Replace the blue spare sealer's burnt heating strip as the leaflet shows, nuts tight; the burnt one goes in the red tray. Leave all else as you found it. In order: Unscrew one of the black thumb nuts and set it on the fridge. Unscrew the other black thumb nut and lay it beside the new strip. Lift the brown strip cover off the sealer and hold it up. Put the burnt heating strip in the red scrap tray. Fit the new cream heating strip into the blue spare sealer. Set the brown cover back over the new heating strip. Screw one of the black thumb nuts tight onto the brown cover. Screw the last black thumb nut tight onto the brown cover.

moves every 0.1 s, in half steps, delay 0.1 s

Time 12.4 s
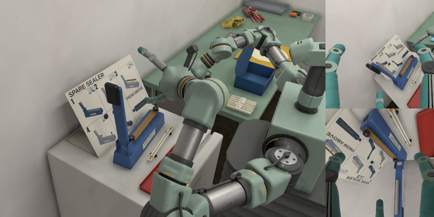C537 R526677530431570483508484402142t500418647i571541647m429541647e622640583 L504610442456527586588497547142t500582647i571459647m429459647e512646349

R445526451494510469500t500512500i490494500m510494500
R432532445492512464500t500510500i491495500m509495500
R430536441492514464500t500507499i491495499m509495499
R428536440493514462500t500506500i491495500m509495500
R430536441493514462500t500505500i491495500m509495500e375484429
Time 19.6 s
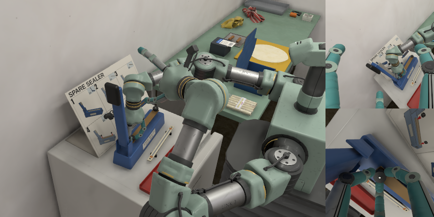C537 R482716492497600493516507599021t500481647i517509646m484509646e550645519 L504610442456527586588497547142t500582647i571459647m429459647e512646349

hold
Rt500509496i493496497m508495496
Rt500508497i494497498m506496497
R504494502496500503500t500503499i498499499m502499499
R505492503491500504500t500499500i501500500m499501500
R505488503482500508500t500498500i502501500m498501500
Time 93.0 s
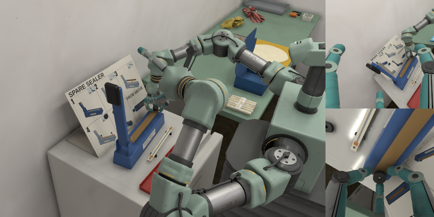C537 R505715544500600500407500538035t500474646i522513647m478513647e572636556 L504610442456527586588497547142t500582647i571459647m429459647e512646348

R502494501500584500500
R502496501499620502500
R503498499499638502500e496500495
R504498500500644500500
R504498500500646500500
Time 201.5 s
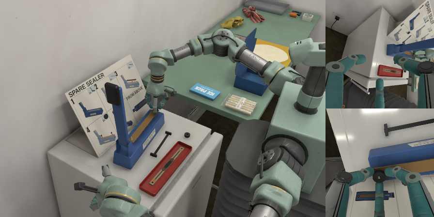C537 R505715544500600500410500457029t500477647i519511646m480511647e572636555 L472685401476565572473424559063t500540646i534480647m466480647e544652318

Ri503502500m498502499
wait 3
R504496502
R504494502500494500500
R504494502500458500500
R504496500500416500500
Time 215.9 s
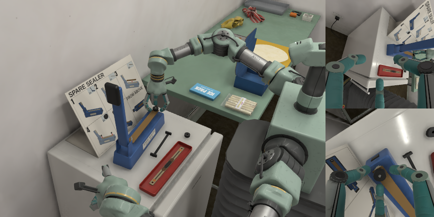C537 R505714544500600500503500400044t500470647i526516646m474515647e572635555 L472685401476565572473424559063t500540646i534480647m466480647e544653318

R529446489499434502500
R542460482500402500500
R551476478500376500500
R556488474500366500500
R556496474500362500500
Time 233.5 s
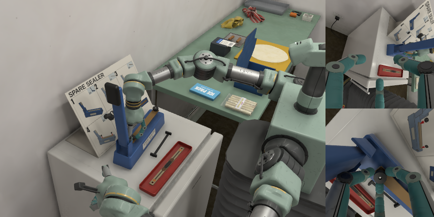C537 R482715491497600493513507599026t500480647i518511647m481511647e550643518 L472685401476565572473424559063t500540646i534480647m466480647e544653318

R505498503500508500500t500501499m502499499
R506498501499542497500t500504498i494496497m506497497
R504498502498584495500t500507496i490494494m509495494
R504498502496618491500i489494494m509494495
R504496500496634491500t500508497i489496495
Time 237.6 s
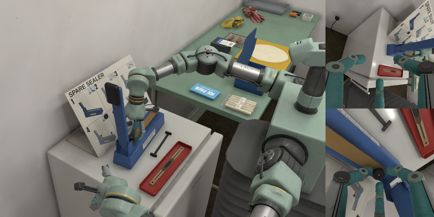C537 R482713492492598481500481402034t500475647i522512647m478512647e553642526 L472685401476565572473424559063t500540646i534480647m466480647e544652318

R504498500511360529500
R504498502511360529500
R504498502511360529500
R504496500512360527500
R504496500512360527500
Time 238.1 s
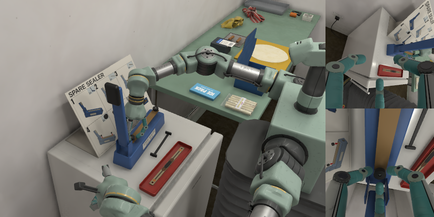C537 R482713492491598481581496442034t500475647i522512647m478513647e553643527 L472685401476565572473424559063t500540646i534480647m466480647e544652318

R504496500512360527500
R504498500511360529500
R504498502511360529500
R504498502511360529500
R504496502511360529500
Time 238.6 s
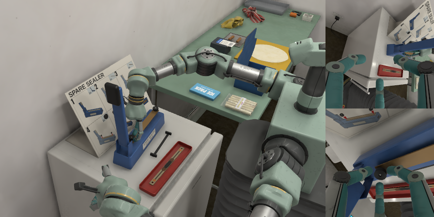C537 R482713492491598481594514530034t500475647i522512647m478513647e553643527 L472685401476565572473424559063t500540646i534480647m466480647e544652318

R504496500512360527500
R504496500512360527500
R504498500513366526500
R503504499521400512500
R502510496529440498500
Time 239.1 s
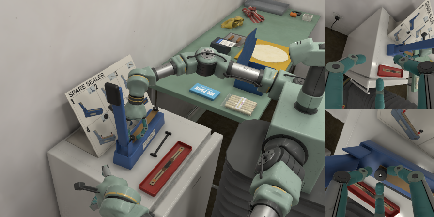C537 R482713492492598481530520593034t500475647i522512647m478513647e553644526 L472685401476565572473424559063t500540646i534480647m466480647e544652318

R502508496527474492500
hold
hold
hold
Rt500499500
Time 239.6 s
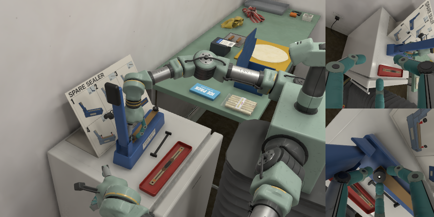C537 R482715492497600492513508599034t500476647i522512647m478513647e550643518 L472685401476565572473424559063t500540646i534480647m466480647e544652318

R505500498
Rt500504500i496498500m504498500
R505502498t500505500i495498500m505497500
R505504498t500505500i495498500m505497500
R504502500t500505500i495498500m505497500
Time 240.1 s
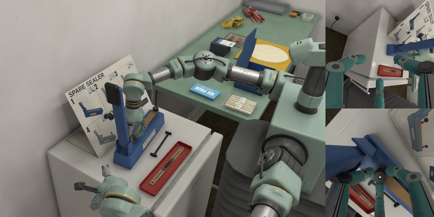C537 R482715491497600493513507599025t500480647i518511647m482510647e550643518 L472685401476565572473424559063t500540646i534480647m466480647e544652318

Rt500505500i499500500m501499500
Rt500501499i497498498m503498498
R504500500500508500500t500504497i493495496m508496496
R504500500499542497500t500507496i488493494m512493494
R504498500498584495500t500508496m512493494
R504498500498618492500i488494495
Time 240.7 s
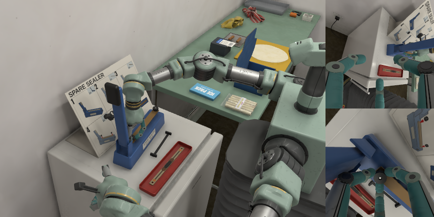C537 R482716491497600493523507597022t500482646i517509646m484510646e550644518 L472685401476565572473424559063t500540646i534480647m466480647e544652318

R504498500496636491500i488496495m510494495
R503498499497642489500
R504498500497642489500t500509496m509493495
R504496500497642489500
R506496501496644491500
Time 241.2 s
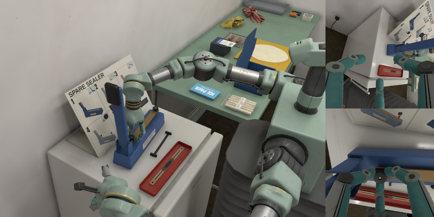C537 R482716491497600493590505544021t500482646i518509646m484510646e550644518 L472685401476565572473424559063t500540646i534480647m466480647e544652318

R506496501496644491500
R506498501496644491500
R504498500496644491500
R505498498496644491500
R505496498496644491500t500508497i487497495m509492495
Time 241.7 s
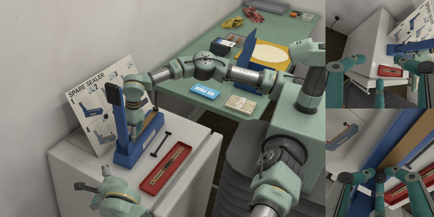C537 R481715492497600494588500453021t500482646i517509646m484510647e550643518 L472685401476565572473424559063t500540646i534480647m466480647e544652318

R505498498496642491500
R505496498496642491500
R505498498496642491500e496502486
R505496498494644490500
R505498498494644490500
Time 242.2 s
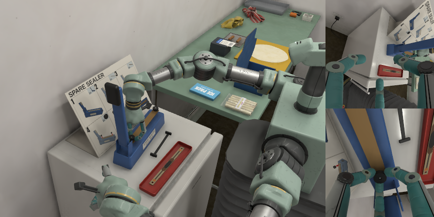C537 R482716492497600494523495403021t500482646i516509646m483509647e550643518 L472685401476565572473424559063t500540646i534480647m466480647e544652318

R505498498494644490500
R504498497496636491500
R504496497497600494500
R504496497497560496500i489495495m512494494
hold
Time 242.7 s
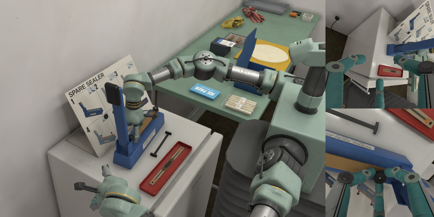C537 R482716492497600494437494423021t500482646i516510646m483508647e550643517 L472685401476565572473424559063t500540646i534480647m466480647e544652318

hold
hold
hold
R504496500496498503500t500506498i491497496m508495496
R504492500491498504500t500502499i497499499m503498499
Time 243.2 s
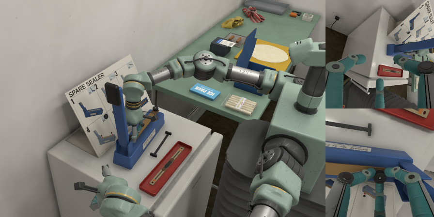C537 R482715492497600494428494431022t500482646i517509646m483509647e550643517 L472685401476565572473424559063t500540646i534480647m466480647e544652318

R506488501482498508500t500499500i501500500m499500500
R505484503475492512500t500498500i502501500m498501500
R505486503481458517500t500497500i503502500m498502500
R505488503491418520500t500497500i504502500m497502500
R504492502503384524500
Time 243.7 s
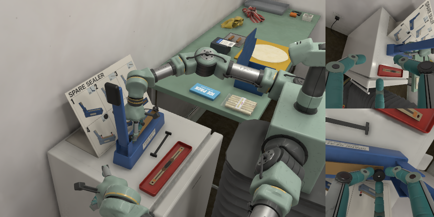C537 R482714491492598482442481421029t500477646i519511647m480511647e553643526 L472685401476565572473424559063t500540646i534480647m466480647e544652318

R504496502508368527500i502501500m497502500
R504498502510364528500t500499500i501501500m499501499
R504498502511362529500t500499500
R504496502512360527500t500499500
R504496502512360527500t500499500m500501500
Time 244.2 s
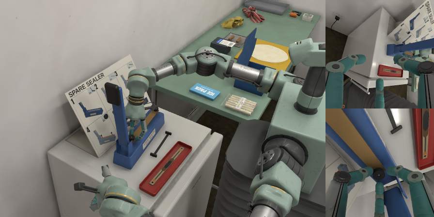C537 R482714492491598481528484405033t500476647i521512647m478512646e553643527 L472685401476565572473424559063t500540646i534480647m466480647e544652318

R504496500512360527500
R504498500512360527500
R504498500511360529500
R504498500511360529500
R504498502511360529500
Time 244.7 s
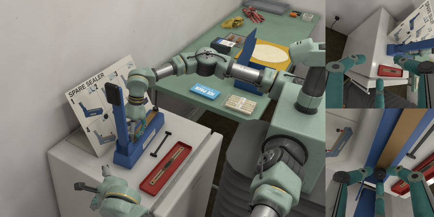C537 R482714491492598481591499457034t500475647i522512647m478513646e553644527 L472685401476565572473424559063t500540646i534480647m466480647e544652318

R504496502512360527500
R504496500512360527500
R504496500512360527500
R504498500511360529500
R504498500511360529500
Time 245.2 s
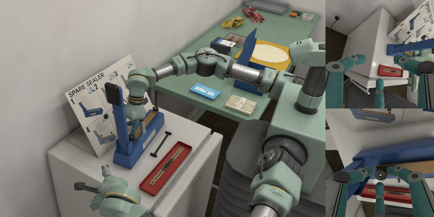C537 R482713492492598481582518555034t500475647i522512647m478513646e553644527 L472685401476565572473424559063t500540646i534480647m466480647e544652318

R504498502511360529500
R504498500514366524500
R503504499522400510500
R502510496530440496500
R502508496527474492500
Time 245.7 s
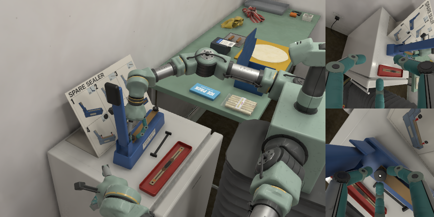C537 R482714492493598484520517597034t500475647i522512647m478513646e552644526 L472685401476565572473424559063t500540646i534480647m466480647e544652318

hold
hold
hold
hold
Rt500498500
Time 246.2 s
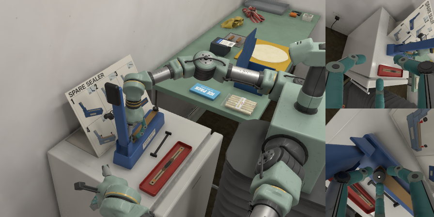C537 R482715492497600493513507599033t500476646i522512647m478513647e550644518 L472685401476565572473424559063t500540646i534480647m466480647e544652318

Rt500503500i496498500m503498500
R505500496t500504500i495497500m504497500
R505502496t500504500
Rt500504500i495497500m504497500
Rt500504500i499500499m504498500
Rt500501500i496498499m503499499
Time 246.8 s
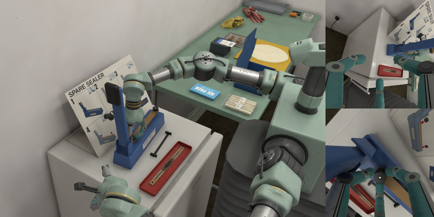C537 R482715491497600493513507599025t500480646i518510647m482510647e550644518 L472685401476565572473424559063t500540646i534480647m466480647e544652318

R504500500500508500500t500503498i492495496m507496496
R504500500499544497500t500506496i488492494m511494494
R504500500498584495500t500507496i487492493m511494494
R503498499498618492500t500507497i487494494
R504498497496636491500i487496494m508494496
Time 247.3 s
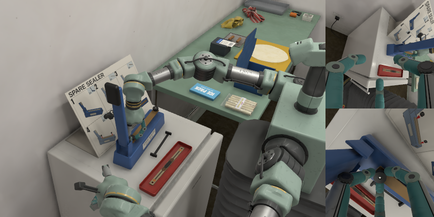C537 R482715492497600493536508593022t500481646i518508646m485510645e550644518 L472685401476565572473424559063t500540646i534480647m466480647e544652318

R502498496497644489500 L503498499502500501500
R503498499497646489500 L503498499
R504498500497644489500i487496495
R504498500496644491500m508493496
R505498498496644491500
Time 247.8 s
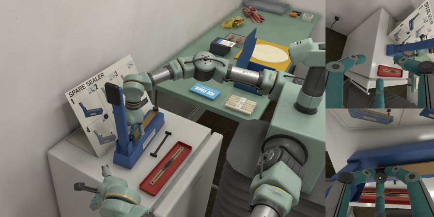C537 R481716491497600494593505535022t500482646i518509646m484510646e550644518 L472685401476564573474423559063t500540646i534480647m466480647e544652317

R505498498496644491500
R505498498496644491500
R505498498496644491500
R505498498496644491500i487496495m507492495
R505498498496646491500
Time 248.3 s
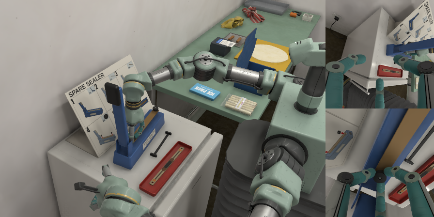C537 R482716492497600494578498437022t500482646i517508646m484510647e550644518 L472685401476564573474423559063t500540646i534480647m466480647e544652317

R505498498496644491500
R505496498496644491500
R504496497496644491500
R504498497495644493500i488498495
R503498499494646490500m508491495
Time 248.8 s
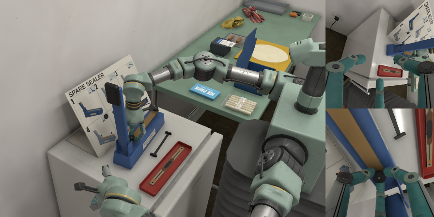C537 R482715491497600494495494400021t500481646i516508646m483510646e550644518 L472685401476564573474423559063t500540646i534480647m466480647e544652317

R503498499496638491500
R503496499495602493500
R504498500497560496500
hold
Ri491497496m509494495
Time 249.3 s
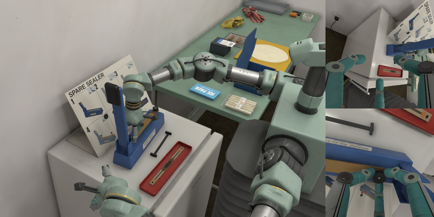C537 R482716491497600494430494429021t500481646i515509646m483508646e550644517 L472685401476564573474423559063t500540646i534480647m466480647e544652317

hold
hold
R504494500496500503500t500506497i493497497m507495496
R504492500491500504500t500502499i498499499m503498499
R505488503482500508500t500499500i501500500m499500500
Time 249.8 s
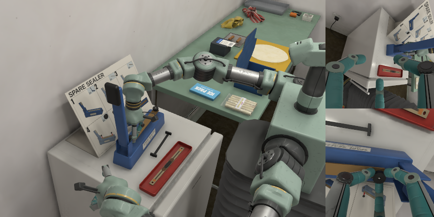C537 R482715491497600493429493430022t500480646i515509646m482509646e550644519 L472685401476564573474423559063t500540646i534480647m466480647e544652317

R505484503475494512500t500498500i502501500m498501500e516500550
R507484504480460516500t500497500i503502500m497502500
R505488503491418520500t500497500i503502500m497502500
R505492503503384524500
R504496502509368525500i503502500m499501500
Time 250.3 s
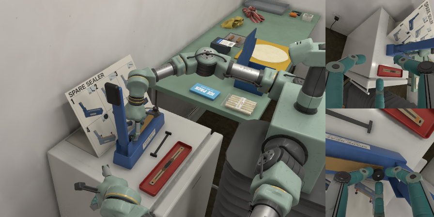C537 R482713491491598481456479413031t500476646i519511646m478511647e553644527 L472685401476564573474423559063t500540646i534480647m466480647e544652317

R504498502512362527500m500501500
R504498502512362527500i502501500m500501500
R504498500512360527500t500499500m500501500
R504498500512360527500i501500500m500501500
R504496500512360527500
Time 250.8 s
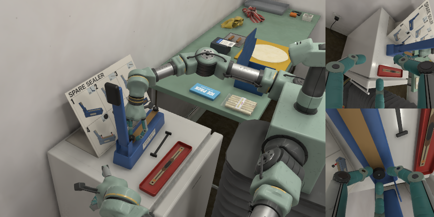C537 R482714491492598481545487412034t500475646i521513646m478512647e553644527 L472685401476564573474423559063t500540646i534480647m466480647e544652317

R504496500511360529500
R504496500511360529500
R504498502511360529500
R504498502512360527500
R504498502512360527500
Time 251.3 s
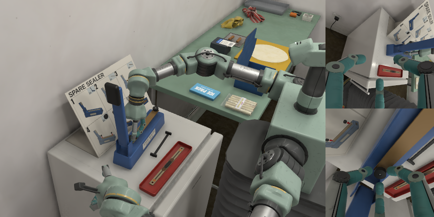C537 R482713491491598481598506484034t500475646i522513646m478512647e553644527 L472685401476564573474423559063t500540646i534480647m466480647e544652317

R504498500512360527500
R504498500512360527500
R504498500512360527500
R504498500512360527500
R504496500512360527500
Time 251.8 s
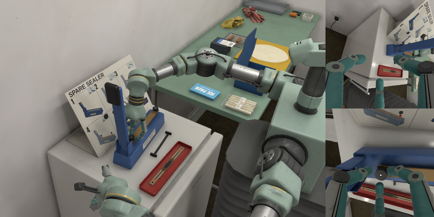C537 R482714491491598481576519562034t500475646i522513646m478512647e553644527 L472685401476564573474423559063t500540646i534480647m466480647e544652317

R504498500513366526500
R503504499520400509500
R502510496529440498500
R502508496527474492500
hold
